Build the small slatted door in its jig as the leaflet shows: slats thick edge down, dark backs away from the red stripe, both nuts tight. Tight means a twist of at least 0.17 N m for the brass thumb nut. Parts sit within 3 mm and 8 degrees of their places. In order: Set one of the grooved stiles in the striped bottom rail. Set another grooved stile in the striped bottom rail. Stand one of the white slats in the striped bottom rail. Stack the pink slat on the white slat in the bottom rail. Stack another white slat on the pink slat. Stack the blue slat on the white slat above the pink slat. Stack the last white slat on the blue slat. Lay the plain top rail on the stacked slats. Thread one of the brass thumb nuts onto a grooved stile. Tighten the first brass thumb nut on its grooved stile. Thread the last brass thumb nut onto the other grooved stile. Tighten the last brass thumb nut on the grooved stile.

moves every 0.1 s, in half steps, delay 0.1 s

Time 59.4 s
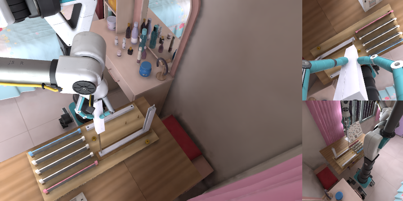C556 R474664339500600500410500544022t500483699i515509699m484509699e387590326

R499510504
R501508504
R501508504
R501508504
R501510504
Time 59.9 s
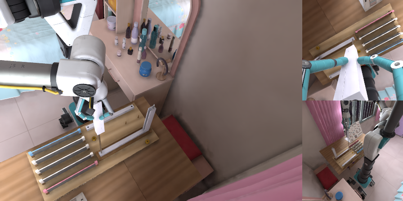C556 R474667339500600500410500543022t500483699i515509699m484509699e387591326

R501508504
R501506504
hold
hold
hold
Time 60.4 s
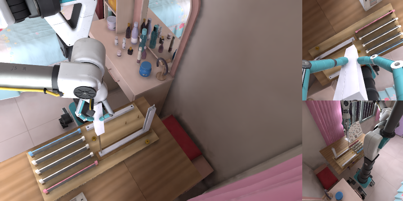C556 R474669339500600500410500543022t500483699i515509699m484509699e387592325

R502506502
R502518500502500502500
R502536500
R502550498502500502500
R502570500e502530491
R502588502e506536491
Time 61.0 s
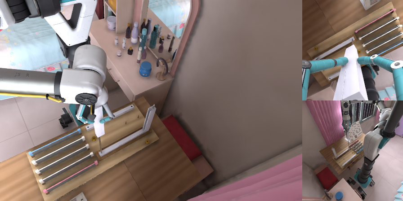C556 R474674339499600501410499543022t500483699i515509699m484509699e387595324

R501600504e508542490
R501606504500500500500e506552489
R501608504e510554490
R501608504e513552491
R500608502
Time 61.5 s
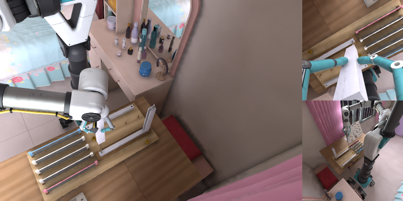C556 R474694338499600502410498543022t500483699i515509699m484509699e390603322

R498608502
R499610504
R499608504
R501598504
R500584502e514544499
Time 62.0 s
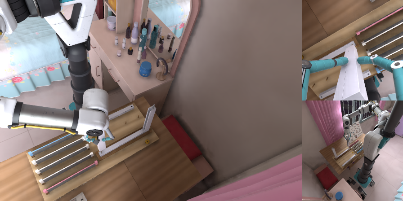C556 R474718338499600502410498543022t500483699i515509699m484509699e394615321

R501562504e512528500
R501540504t500504499i496497498m507495497e508518500
R501520504t500501499i499499499m502498499e500510500
Rt500499500i501500500m499500500e498508500
Rt500499500i501501500m499501500
